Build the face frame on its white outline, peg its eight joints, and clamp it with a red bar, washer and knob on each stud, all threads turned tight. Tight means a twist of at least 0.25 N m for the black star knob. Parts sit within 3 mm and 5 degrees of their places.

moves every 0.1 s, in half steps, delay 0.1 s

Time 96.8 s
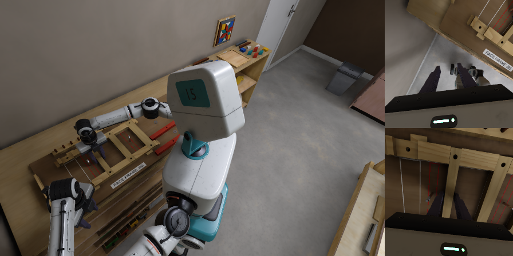C549 R399740388500600500571500570035e468666420 L423709306500600500511500599055e449653236

R500484500
R500466500
R500448500
R500436500
R500434500
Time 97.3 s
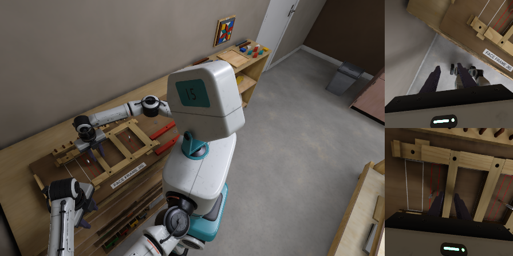C549 R399733388500600500571500570035e468662420 L423709306500600500511500599055e449653236

R500444500
R500462500
R501480498
hold
hold
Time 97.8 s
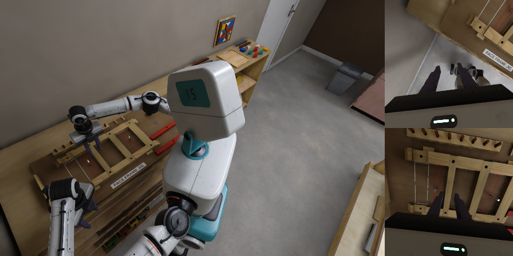C549 R399720388500600500571500570035e468656419 L423709306500600500511500599055e449653236

R500500500
hold
B500500498
B500500492
B500500484
B500500476
R499500502500502500500 L499500502 B500500468
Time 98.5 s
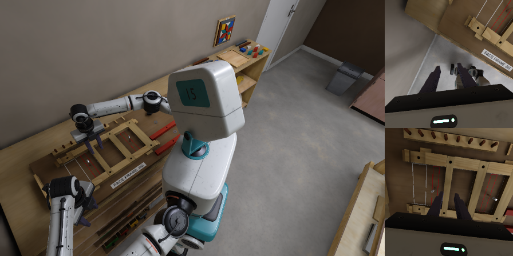C549 R401720391500600500573500568035e470656420 L422709309500600500513500599055e446653238

B500500460
R499500502 B500500453
R501500502 B500500446
L499500502 B500500440
B500500435
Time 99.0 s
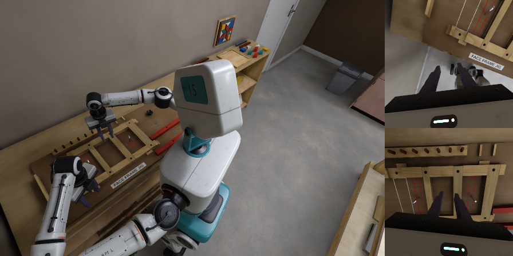C549 R412720416500600500585500553035e488656433 L417709330500600500532500595055e425653260

B500500431
B500500427
B500500423
R501500502 B500500421
B500500420
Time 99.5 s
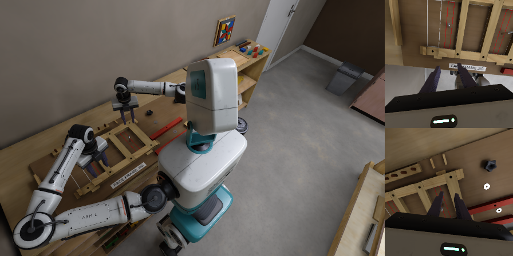C549 R433720444500600500595500530035e509656441 L418709360500600500554500584055e409653286

B500500420
B500500420
B500500421
B500500423
B500500427
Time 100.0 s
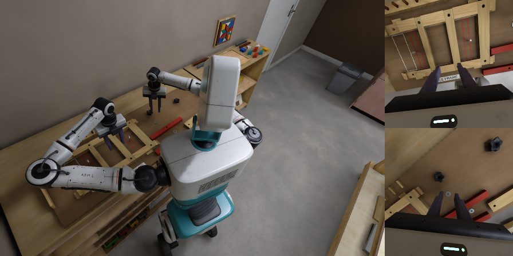C549 R473720472500600500600500496035e546656444 L430709398500600500579500561055e397653336

B500500431
R499500498 B500500435
B500500440
B500500446
B500500453
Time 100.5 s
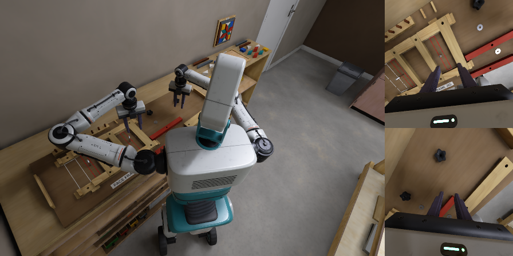C549 R507720483499600500596501471035e570656438 L447709423500600500592500539055e399653369

B500500460
R498500499 B500500467
L499500498 B500500475
B500500484
R498500499 B500500492
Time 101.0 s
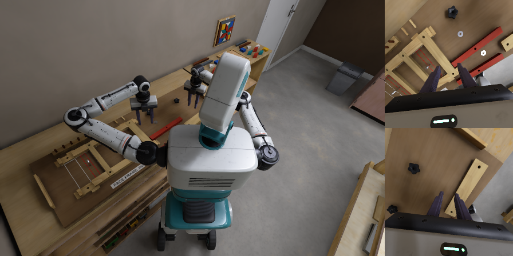C549 R525720486500600500591500459035e579656433 L457709433500600500596500527055e402653383

hold
hold
hold
hold
R500490500
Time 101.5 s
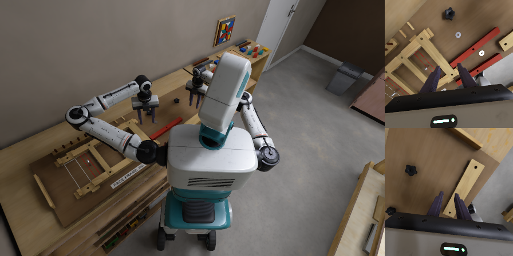C549 R526720486500600500591500458035e580656433 L458709434500600500597500526055e403653385

R501480498
R507468496
R517458490 L502500501500500500514
R537460479 L513502506500504500500
R555470465 L527506514500510500500
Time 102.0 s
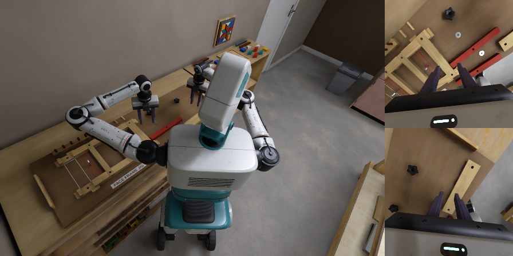C549 R529712484500600500591500458035e586651433 L459709434500600500597500526055e403653386

R575484452 L548514528500518500500
R588494445 L570518540500524500500
R595500441 L590524550500530500500
R596502439 L601526555500536500500e574484593
R596502439 L604528558502538501500e580486586
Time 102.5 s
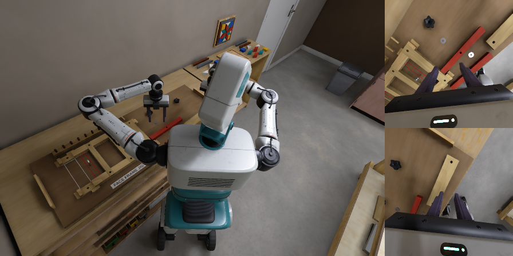C549 R552709470500600501591501458035e619649429 L477714444500600499600500504069e417649406

R595500441 L604528558502538499500
R595500441 L604528558501538498500
R596500439 L604526558501538498500
R596502439 L606526558502538499500
R596502439e580508427 L604526560502536499500e605512548
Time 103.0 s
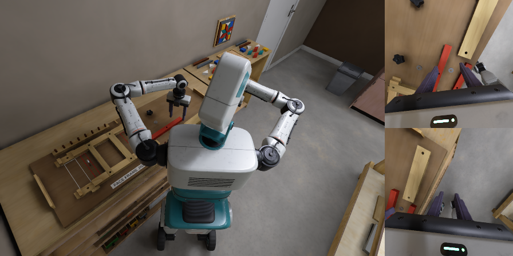C549 R578709453499600501591501458035e645651414 L506721460500600499595500467069e443652426

R595500441e576506419 L604528560502536499500
R593500441 L602528557502538499500
R583502446 L593524553502534499500
R570500455 L578520547502528499500
R550500468 L555514534502520499500
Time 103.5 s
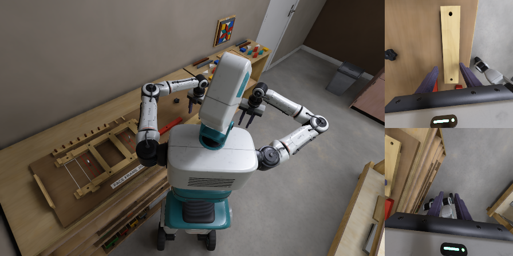C549 R602709438499600501591501458035e663656391 L534729475500600499578499438069e474658434

R532500482 L532508521504512501500
R515500492 L511504511
L503502505502502499500
L499500502501500498500
hold
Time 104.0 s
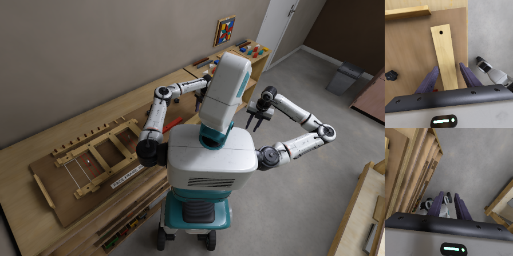C549 R608709434500600500591501458035e665657387 L540730479500600500573500432069e480659433

hold
hold
L495502503
L490504506500498500500
L491512504
L495518503
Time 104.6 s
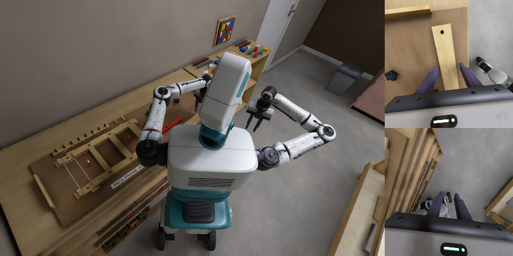C549 R608709434500600500591500458035e665657387 L539731479500600500574500432069e479660434

L498526501
L500530500
L501528498
L500522500
L500512500
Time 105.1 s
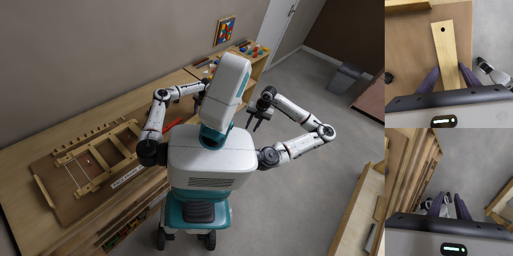C549 R608709434500600500591500458035e665657387 L538738479500600500574500433069e479664434

L500504500
hold
L500500500500500500460
L500500500500500500460
L500502500500500500460
hold
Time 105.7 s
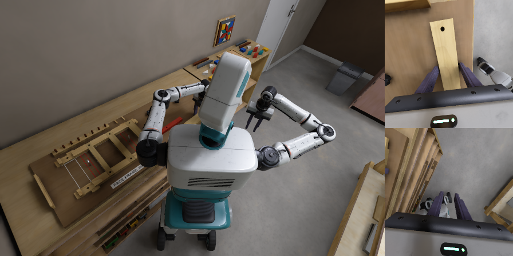C549 R608709434500600500591500458035e665657387 L538739480500600500574500433057e479664434

L500500500500500500490
L500500500500500500490
L500500500500500500490
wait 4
L500490500
L500476500e502482501
L500454500e499468498
L500438500
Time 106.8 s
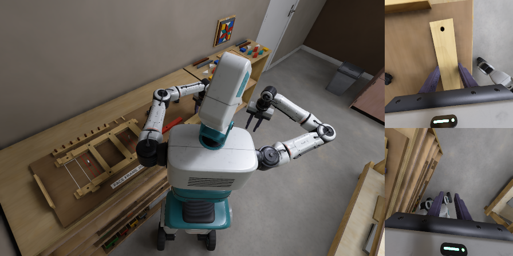C549 R608709434500600500591500458035e665657387 L538737480500600500574500433057e479663434

L500432500
L500434500
L500450500
L500468500
L500486500
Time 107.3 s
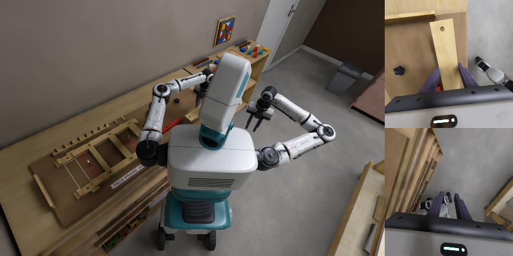C549 R608709434500600500591500458035e665657387 L538720480500600500574500433057e479654433

L500496500
hold
hold
B500500504
B500500515
B500500529
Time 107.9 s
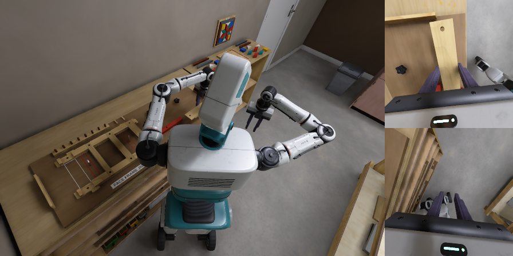C549 R608709435500600500591500459035e664657390 L537719480500600500574500433057e478654432

R498500501 L496500499500498500500 B500500544
B500500556
R498500501 B500500564
L498498501 B500500567
B500500568
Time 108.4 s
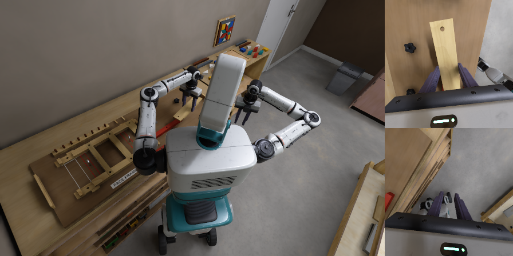C549 R591709446500600500597500475035e655657410 L513719478500600500585500448057e464654421

B500500565
L501500498 B500500558
B500500548
B500500535
R502500499 L504498501 B500500520
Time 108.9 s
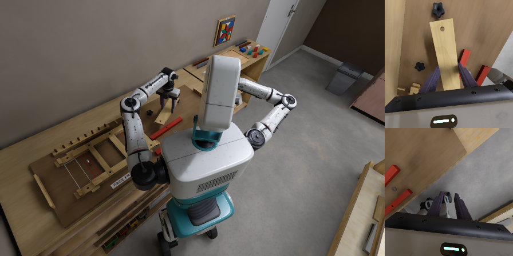C549 R565709457500600500600500498035e636657437 L482719469500600500595500469057e447654403

hold
hold
hold
R500498500 L500500500
hold
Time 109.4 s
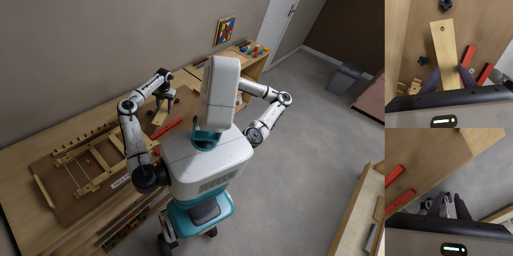C549 R562709458500600500600500502035e633657440 L479719468500600500596500472057e446654400

hold
L491500489500496500500
L476500475500492500500
L456498457500488500500
L438498437500482500500
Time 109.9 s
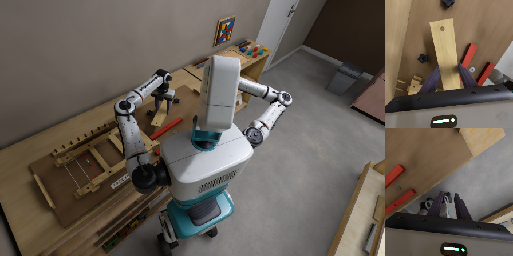C549 R562709458500600500600500502035e633657440 L476719465500600500597500475057e442654398

L422500420498476499500e406490435
L412500411498474499500e404490420
L408500406498472499500e409498410
L408500404498472499500e419498403
L408500406498472499500e430502400
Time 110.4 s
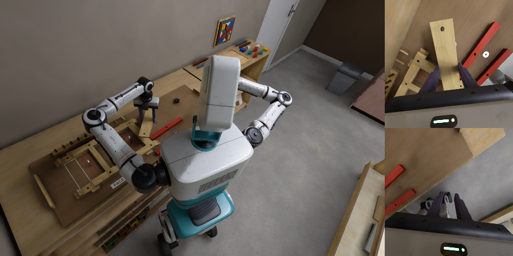C549 R561709458500600500600500502035e633657440 L452719441500600501600500500057e412652373

L408500406498472499500e440504394
L406502405498470499500
L406502405498470501500
L408500406498472501500
L410500407498472499500
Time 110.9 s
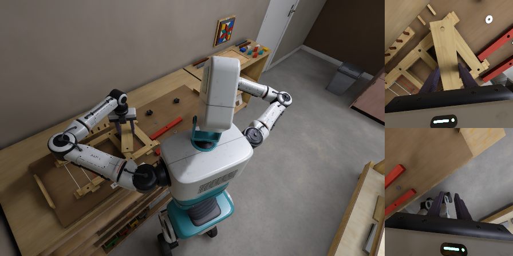C549 R561709458500600500600500502035e633657440 L429720417500600501597500525057e400654348

L408500406498472499500
L408500406498472501500e499516392
L408500406498472501500
L409502408498472499500
L409504408500472500500
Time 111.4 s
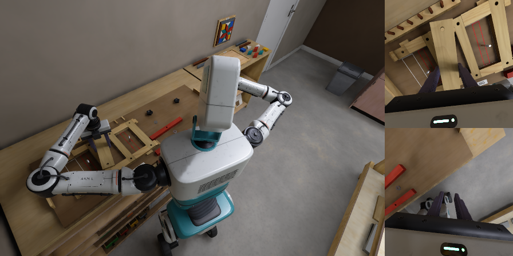C549 R562709458500600500600500502035e633657440 L401720389500600500585500552057e399662311

L413504410499474502500
L424514423498478501500
L440528440498482501500
L461540462499488502500
L479546480499494502500
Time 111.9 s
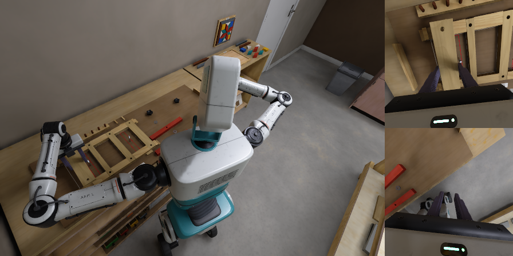C549 R561709458500600500600500502035e633657440 L381725368500600500572500569057e404666296

L490536491
L499524498500498500500
L502512501
hold
hold
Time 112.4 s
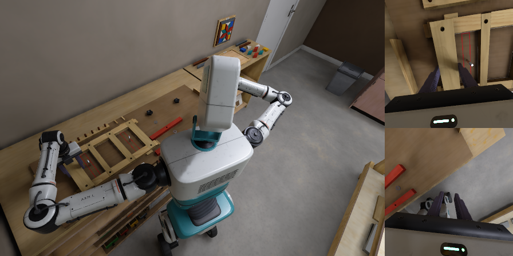C549 R562709458500600500600500502035e633657440 L379732366500600500571500571057e404667295

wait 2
L498500506500502500500
L497502512500504500500
L498508508499502498500
L499514502497500495500
L499510504499500496500
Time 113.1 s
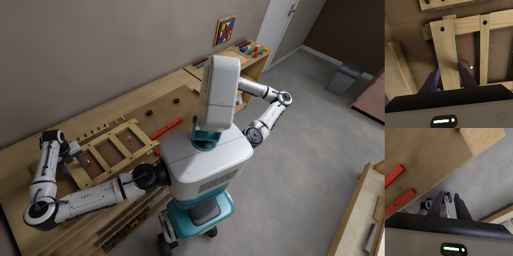C549 R562709458500600500600500502035e633657440 L379734368501600499572500570057e404667297

L496504507503500497500
L496504505509500498500
L498508501513500499500
L500508500510500501500
L501506498
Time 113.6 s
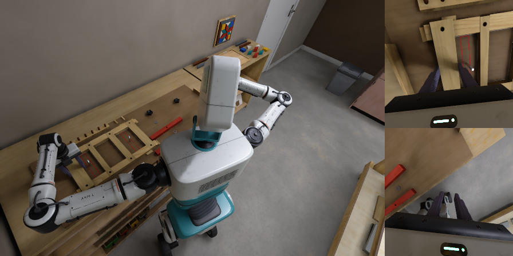C549 R562709458500600500600500502035e633657440 L378736368503600506572494569057e404667296

L503504497
L504502495
L501502496498500499500
L497504497499500498500
L495504495499500498500
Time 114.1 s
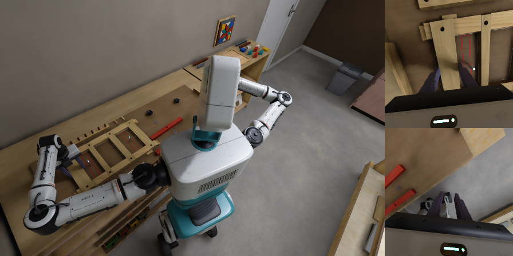C549 R562709458500600500600500502035e633657440 L379737368504600505572493570057e405667295

L491502493498500501500
L493504494497500503500
L495506496494500507500
L496508499494500507500
L498508499494500507500
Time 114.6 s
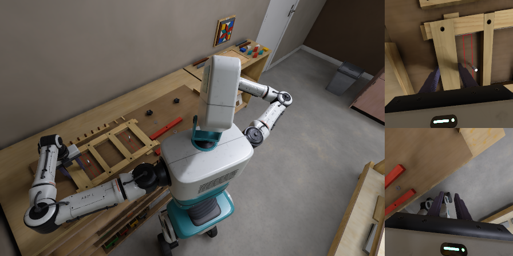C549 R562709458500600500600500502035e633657440 L378738367502600502571497570057e404667295

L500506500
L502504501
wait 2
L500502500500500500510
L500502500500500500509
hold
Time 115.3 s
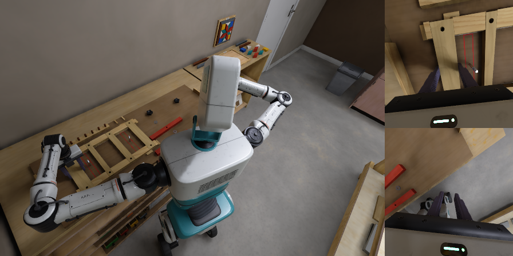C549 R562709458500600500600500502035e633657440 L378739367500600500572500570058e404667297

hold
L500494500
L500484500
L499468502
L498452501
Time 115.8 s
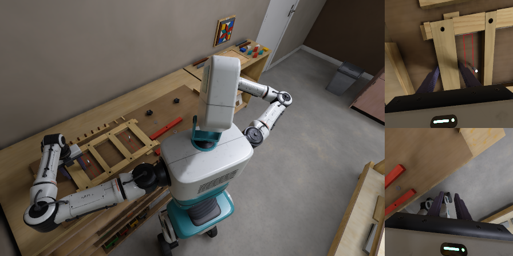C549 R562709458500600500600500502035e633657440 L378738367500600500572500570066e404667296

L489444509500500500460
L476444520500500500460
L459456534498500499477
L439474549
Re498500499 L425488560e477474583
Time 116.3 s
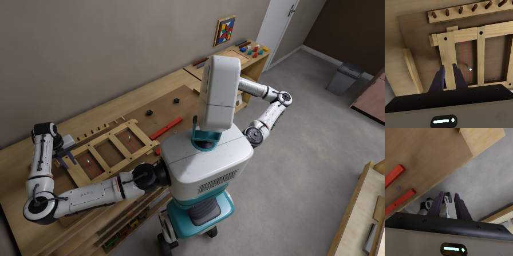C549 R562709458500600500600500502035e633657440 L371724373500600500572500570026e400664307

L418498564
L415500568501500502500
L420508565
L431518556e504490605
L445530541
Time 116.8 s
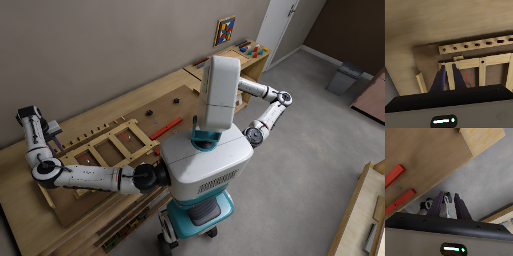C549 R562709458500600500600500502035e633657440 L351723389501600500572499570022e397660331

L461536527
L480544513
L491538504
L496524501
L500512500
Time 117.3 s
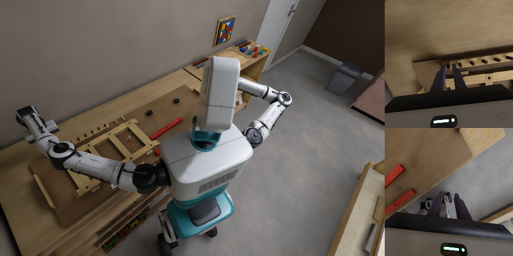C549 R561709458500600500600500502035e633657440 L342733396500600500572500570022e399663346

hold
hold
L498500499
hold
hold
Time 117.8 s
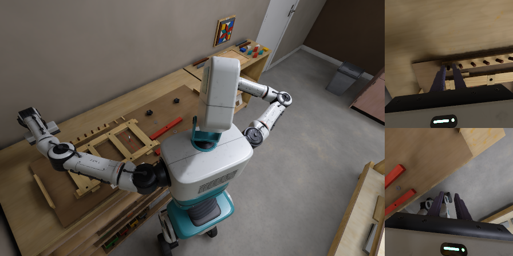C549 R562709458500600500600500502035e633657440 L342734396500600500572500570022e399663346

L500500500500500500478
hold
hold
hold
hold
hold
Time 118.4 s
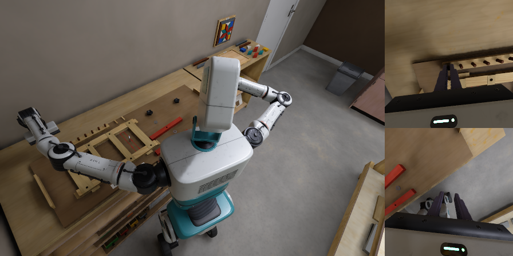C549 R562709458500600500600500502035e633657440 L342734395500600500572500570009e399663346

hold
L500490500
L502478501
L504460499
L509448496
L523446486
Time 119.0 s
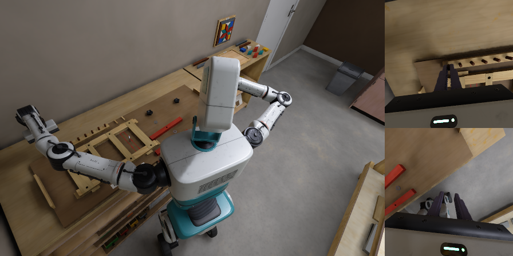C549 R561709458500600500600500502035e633657440 L342729396499600500572501570009e399661345

L539456478
L554480469
L559504467
L549524474e499506444
L531534484
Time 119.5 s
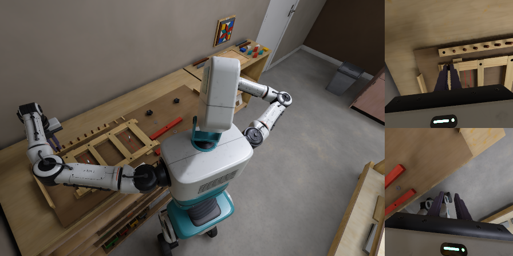C549 R562709458500600500600500502035e633657440 L355722388499600500571501570009e397659325

L517532492
L505524497
L500512500
hold
hold
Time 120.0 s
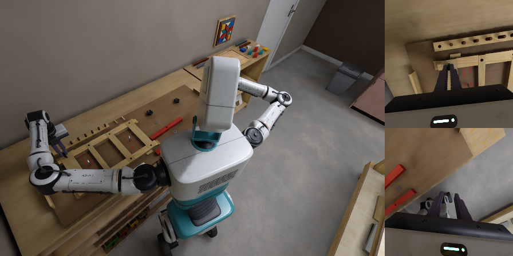C549 R562709458500600500600500502035e633657440 L358728387500600500571500570009e397660323

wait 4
L500502500
L502506501
L502508501
L500510500
L500510500
L500510500
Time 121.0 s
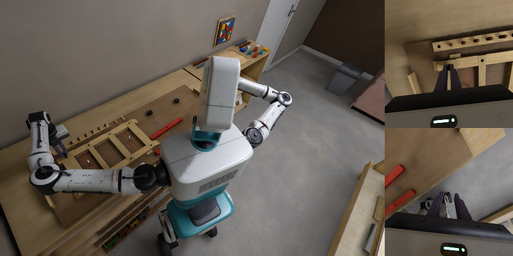C549 R562709458500600500600500502035e633657440 L358730387500600500572500570009e397661323

L500510500500502500500
L500510500
L500510500
L500510500
L500510500
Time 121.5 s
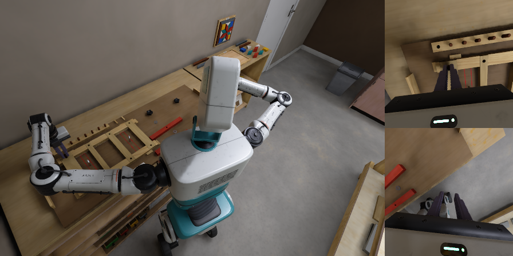C549 R562709458500600500600500502035e633657440 L358732387500600500572500569009e397662323

L500510500
L500508500
hold
hold
L500502500500500500510
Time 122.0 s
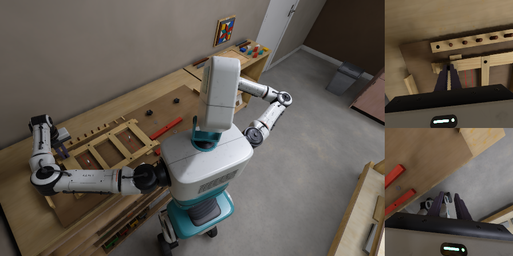C549 R562709458500600500600500502035e633657440 L358734387500600500572500569009e397662323

hold
hold
hold
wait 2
L500494500
L500482500
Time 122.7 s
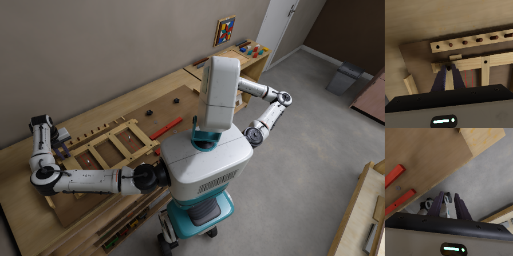C549 R562709458500600500600500502035e633657440 L358734387500600500572500569019e397662323

L496466505
L492452514
L484452529500500500503
L472462548
L468488557
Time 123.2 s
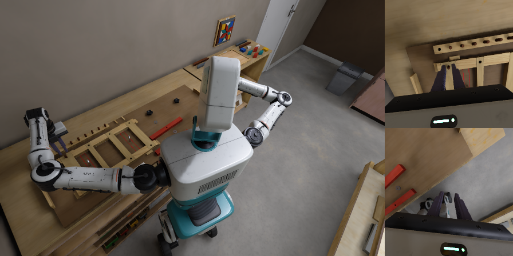C549 R562709458500600500600500502035e633657440 L356725390500600500572500569019e397660327

L470522556
L476544541e509510565
L486552521e505514535
L494544507
L498528501
